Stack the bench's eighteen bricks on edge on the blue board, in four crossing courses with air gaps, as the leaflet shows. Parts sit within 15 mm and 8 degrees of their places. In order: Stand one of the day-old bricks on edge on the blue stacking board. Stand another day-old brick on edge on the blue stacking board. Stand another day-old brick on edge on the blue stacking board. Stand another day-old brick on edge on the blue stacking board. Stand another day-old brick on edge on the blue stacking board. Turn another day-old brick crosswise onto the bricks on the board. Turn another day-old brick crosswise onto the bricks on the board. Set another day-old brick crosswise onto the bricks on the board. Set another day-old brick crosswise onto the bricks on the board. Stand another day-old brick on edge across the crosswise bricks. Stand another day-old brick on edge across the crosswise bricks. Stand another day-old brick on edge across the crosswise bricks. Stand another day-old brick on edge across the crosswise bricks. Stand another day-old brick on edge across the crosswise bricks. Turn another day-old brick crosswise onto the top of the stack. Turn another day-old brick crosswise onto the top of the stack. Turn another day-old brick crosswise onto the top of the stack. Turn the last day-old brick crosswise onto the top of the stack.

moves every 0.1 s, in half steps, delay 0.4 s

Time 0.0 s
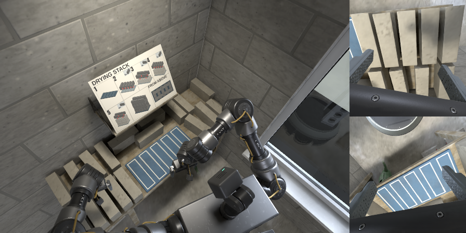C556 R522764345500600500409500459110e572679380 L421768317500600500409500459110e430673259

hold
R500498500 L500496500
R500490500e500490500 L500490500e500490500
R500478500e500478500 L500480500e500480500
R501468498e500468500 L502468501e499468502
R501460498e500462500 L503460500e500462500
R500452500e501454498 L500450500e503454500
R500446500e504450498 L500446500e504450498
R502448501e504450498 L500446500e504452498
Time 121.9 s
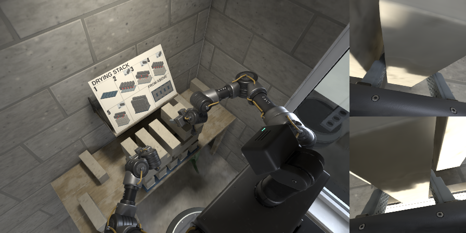C556 R512754417458578547426500433060e592686420 L460769369458578546426500432060e459731274

R507508493e506508497 Le489490503
R505504494e504504498
R506498497e503502497
R505496494e503504497
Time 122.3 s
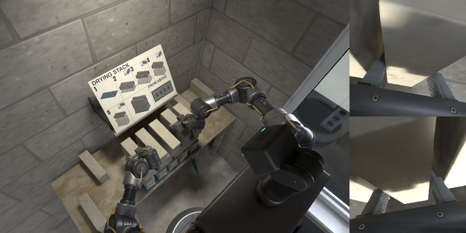C556 R511765416458578546426500433060e593692419 L460769369457578546426500432060e459731274

R507498493e501504499
Re500502497
hold
hold
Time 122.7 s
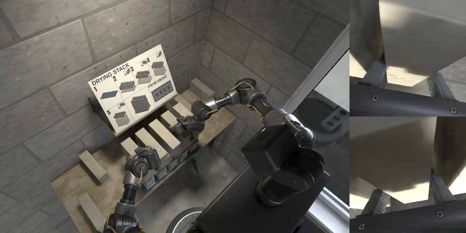C556 R512768416458578546426500432060e594693418 L460769369457578546426500432060e459730275

hold
R504510496501500501514 L504508496500500500514
hold
hold
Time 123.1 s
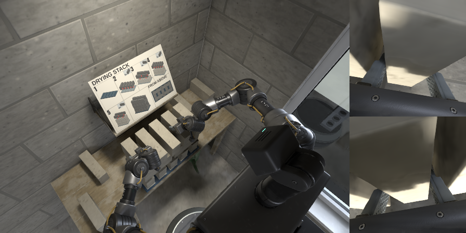C556 R512768416458578546426500432060e594693418 L460769369457578546426500432060e459730275

hold
R500492503 L496492502
R499468504e490480505 L497472503
R499444504 L499448501
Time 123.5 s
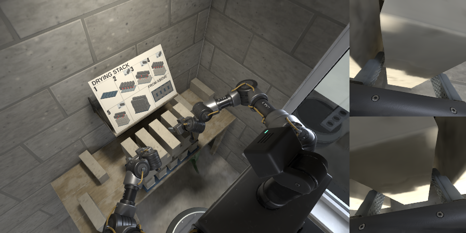C556 R512769416457577547426500432074e595694418 L461769369457578546426500432074e458729275

R500428503499500499500 L500432500
R505422510 L491424498500502500500
R510420525503502500500 L480422498501504501500
R522436547504502501500 L459434492504506504500
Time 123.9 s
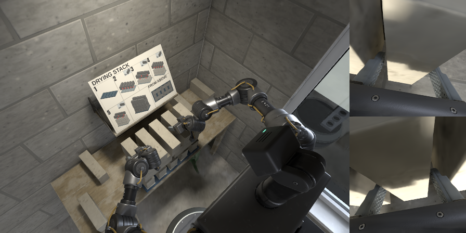C556 R512766416457577547426500432074e594693418 L460766369458578546426500433074e460731275

R532458569506500505500e567466515 L436452488506506508500
R538478589507500507500e597482512 L414472484509500511500e431480469
R543492598510500509500e608494503 L400484485513490512500e358446439
R545498605512500511500 L390496481515486513500
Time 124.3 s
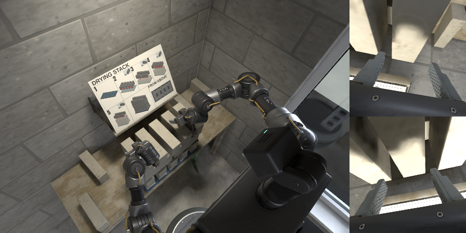C556 R513751419457577547426500433074e593685421 L458751369459577548424501434074e477739279

R546502607513500512500 L386504477515488513500
R548500608513500512500 L386506477515492513500
R551500608513500512500e570498488 L388504477516494512500
R551500611515500513500e556498489 L394502477513496512500
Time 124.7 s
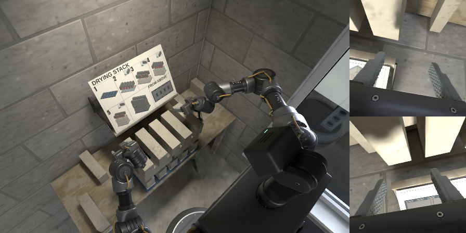C556 R521747437454572551426500433074e609681423 L441746366452571552426500433074e466735274

R549500609513500512500e545500489 L407504481512498511500
R548502602512502511500e532504491 L424504485509498508500
R541502589510502509500e518502495 L443502489506498505500
R532502569507500507500e508506497 L466502493503500503500
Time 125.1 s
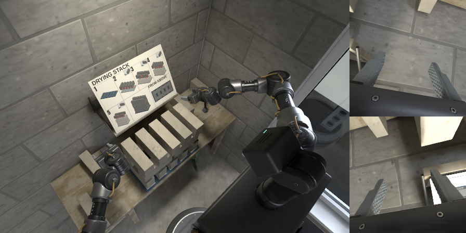C556 R530747459449564557426500433074e627681421 L418747362443561555430500428074e438715258

R524500554504500504500e506502497
R516500533503500503500 L499500499
R508500515
hold
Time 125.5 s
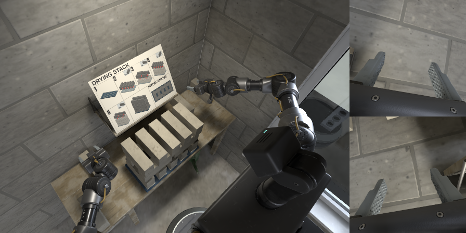C556 R538747478445556562425500434074e633681420 L404747359439555557431500427074e432708251

hold
hold
R500502497 L500502500
R501508499e500508500 L500508500e497506500
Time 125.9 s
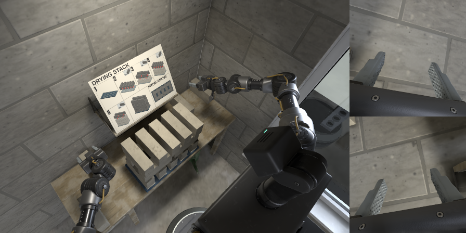C556 R541747484444554563425500434074e634681420 L403747359439554558431500427074e431707251

R500518500e500518500 L500518500e497516500
R500530500e500530500 L500530500e497530500
R499538501e500540500 L500538500e500540500
R500548500e500546500 L500548500e500546500
R500554500e497552500 L500554500e501548501
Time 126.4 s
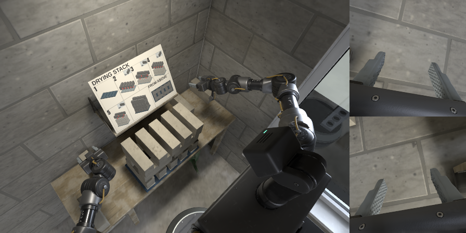C556 R541749484444554563425500434074e634682420 L403749359439554558431500427074e431707251

R499556499e497552500 L500558500e503550500
R500550500e499548499 L500550500e503548500
R500544500e500544500 L501544499e500544500
R500540500e500542500 L500538500e499542499
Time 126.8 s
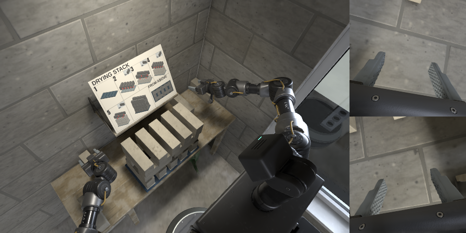C556 R541757484444554563425500434074e634689420 L403757359439554558431500427074e431715251

R500544497e500544500 L501544499e500544500
R500542497e500544500 L500544500e500544500
R500540500e500542500 L500542500e500542500
R500540500e500540500 L500540500e500542500
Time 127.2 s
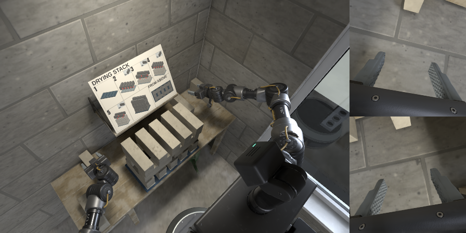C556 R541767484444554563425500434074e633699419 L403767359439554558431500427074e432724251

R500542500e500542500 L500542500e500542500
R500542500e500544500 L500542500e500542500
R500542500e500544500 L500542500e500542500
R500540500e500540500 L500540500e499542499
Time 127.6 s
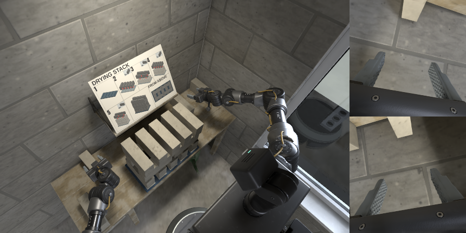C556 R541776484444554563425500434074e633708419 L403776359439554558431500427074e432733251

R501542499e500542500 L500540500e500542500
R500540500e500542500 L499540499e500542500
R500540500e500542500 L501542499e500542500
R500544500e500544500 L501544499e500544500
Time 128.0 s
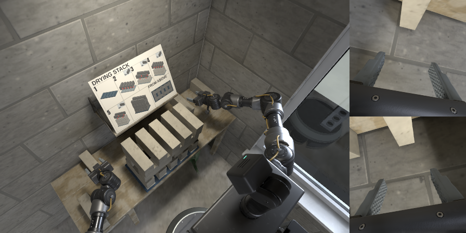C556 R541784484444554563425500434074e633717419 L403785359439554558431500427074e432741251

R500546500e500544500 L500544500e500544500
R500546500e500544500 L500544500e500544500
R500540500e500542500 L500542500e500542500
R501538499e501540501 L500540500e500542500
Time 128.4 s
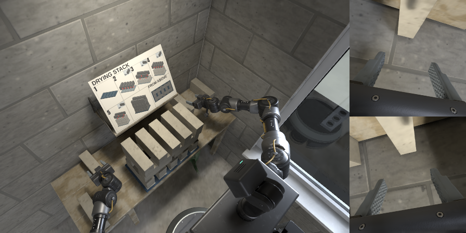C556 R541793484444554563425500434074e633725419 L403793359439554558431500427074e432750251

R501538499e503542500 L500540500e500542500
R500534500e503538500 L500534500e497540500
R500526500e501532501 L500524500e497534500
R500514500 L499514499e499520499
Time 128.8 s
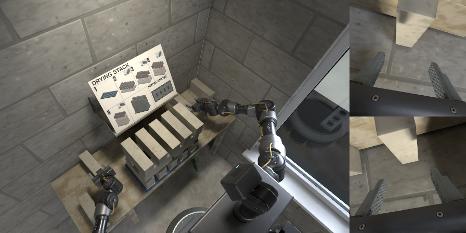C556 R541801484444554563425500434074e633734419 L403801359439554558431500427074e431758251

hold
hold
hold
hold
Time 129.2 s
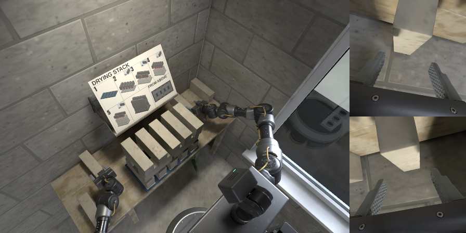C556 R541808484444554563425500434074e634741420 L403808359439554558431500428074e431766251

hold
hold
B508500500
B523500500
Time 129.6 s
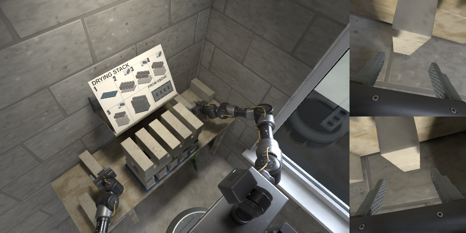C556 R541808484444554563425500434074e634742420 L403808359439554558431500427074e431767251

B540500500
B548500500
B548500500
B538500500
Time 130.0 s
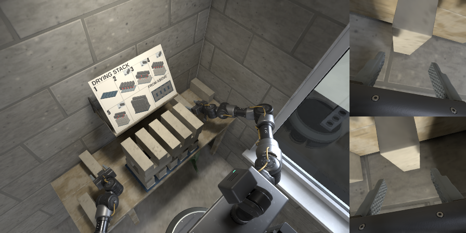C556 R541808484444554563425500434074e633742420 L403808359439554558431500427074e431767251

B523500500
hold
hold
hold
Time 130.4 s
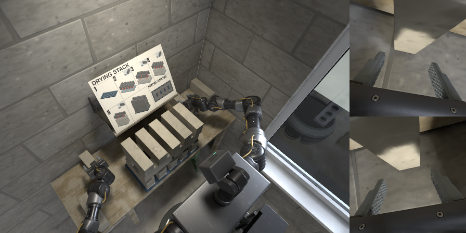C556 R528809498444554563425500434074e622742433 L390809373439555558431500427074e419767264

hold
hold
hold
hold
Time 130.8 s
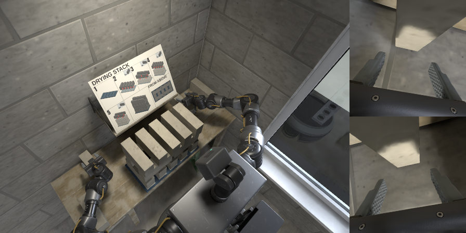C556 R525808501444554563425500434074e618742437 L387808376439554558431500427074e415767268

hold
hold
R500502500 L500502500
R503508500 L501508499
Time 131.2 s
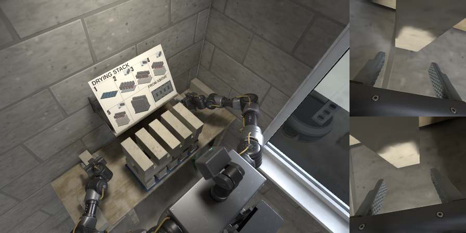C556 R525808502444554563425500434074e618742437 L387808377439554558431500427074e415767268

R506518497 L504518496500502500500
R506536497 L504536496
R503548497 L501548499
R499554499 L500554500
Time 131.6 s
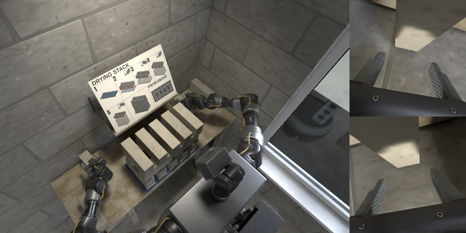C556 R525808502444554563425500434074e618742437 L387808376439554558431500427074e415767268

R497548500 L500548500
R500538500 L501538499
R501522499 L501522499
R501510499 L500510500
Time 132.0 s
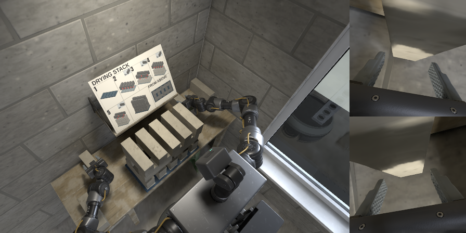C556 R526816501444554563425500434074e617745437 L387816376440554558431500428074e416769268

hold
hold
hold
R500500500500500500460 L500500500500500500460
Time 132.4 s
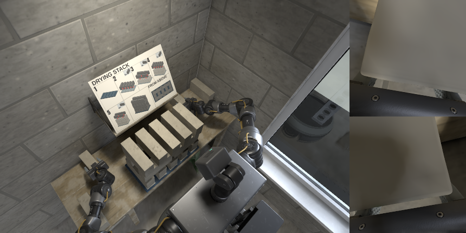C556 R526822501444554563425500434074e614750436 L387822376440554558431500428074e418772269

R500500500500500500460 L500498500500500500460
R500500500500500500460 L500498500500500500460
L500500500500500500460
R500500497500498500460 L500500500500500500490
R499500499500500500490 L500500500500500500490
R500492500500500500490 L500492500500500500490
